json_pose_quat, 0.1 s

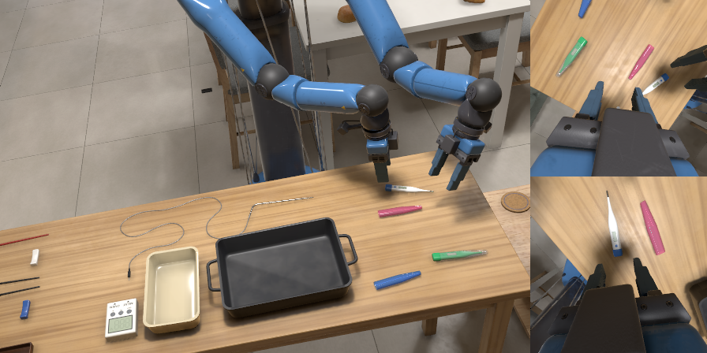R 543 178 73, 5 11 -99, 92 -39 0, 52. L 663 287 119, 13 -40 -90, -95 -32 0, 52. Base. Camera 1670 -211 1190, -73 5 -68, 19 97 -13
{"right": {"position": [0.543, 0.178, 0.073], "rotation": [0.034, -0.832, -0.551, -0.050], "gripper": 0.052}, "left": {"position": [0.663, 0.287, 0.119], "rotation": [0.128, 0.792, -0.570, 0.176], "gripper": 0.052}, "base": [0.000, 0.000, 0.000]}

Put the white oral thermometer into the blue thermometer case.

{"right": {"position": [0.544, 0.178, 0.065], "gripper": 0.040}, "left": {"position": [0.664, 0.287, 0.118]}}
